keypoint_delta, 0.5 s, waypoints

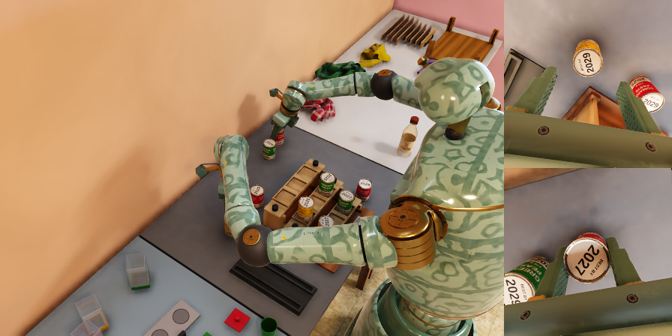R 113 1095 1320, -24 96 17, 58 0 81, 44. L -40 1013 896, 0 100 0, 23 0 97, 73. Base. Camera 1142, 1 70 72, 100 -2 0

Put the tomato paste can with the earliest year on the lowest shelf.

R508417469507501518504500495 L500500500
